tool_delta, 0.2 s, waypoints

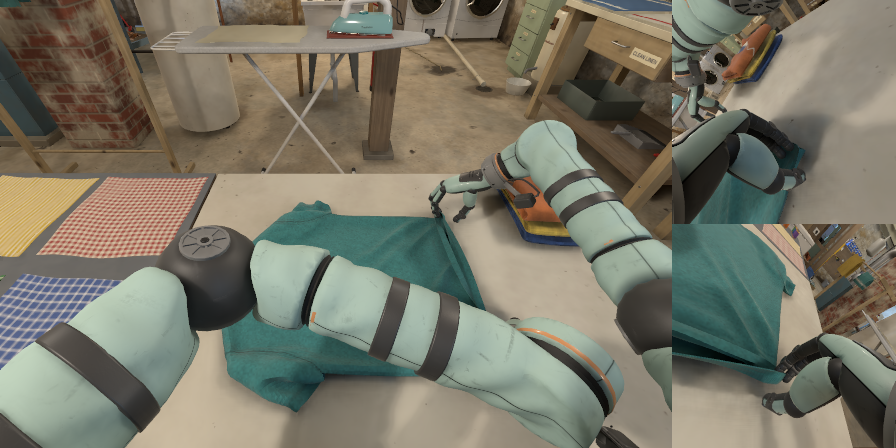R 229 433 474, -4 100 2, -91 -4 42, 25, tips 12 21 105, 18 58 105, 3 58 105. L 222 432 170, 0 100 0, -48 0 -88, 24, tips 13 -21 104, 18 -58 106, 4 -58 105. Base. Head 0 28. Camera 452, 0 70 72, 100 0 0

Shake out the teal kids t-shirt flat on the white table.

R494492499500500500499t500500500i500500500m500500500 L507501499500500512500t500500500i500500499m500500500 B500500500
